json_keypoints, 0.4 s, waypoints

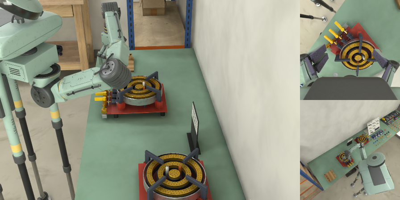R 373 307 218, 0 0 -100, 29 96 0, 120. Base. Camera 1183 -987 1005, -36 75 -56, 90 43 -1
{"arm": {"points": [373.0, 306.9, 338.3, 353.2, 239.7, 218.3, 393.5, 373.7, 218.2]}, "base": [0.0, 0.0, 0.000]}

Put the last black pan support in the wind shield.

{"done": true}
